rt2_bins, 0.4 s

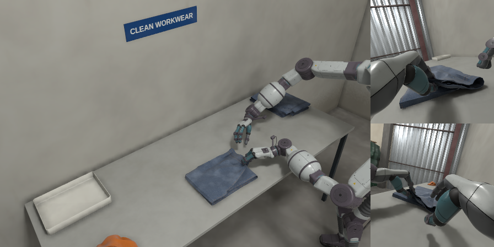R 759 -181 875, 8 68 -73, 58 57 59, 62, tips 21 17 153, 30 99 155, 6 99 155. L 743 -8 859, 68 1 -73, -62 -53 -58, 2, tips 21 -41 154, 29 -64 155, 6 -64 154. Base. Camera 851 1436 2176, 14 -80 -58, -99 -14 -4

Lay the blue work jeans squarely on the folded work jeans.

0 128 134 125 128 128 128 122 128 128 128 128 128 128 128 128 128 128 128 128 128 128 128 255 128 128 128 128 128 128 128 128 128 128 128 128
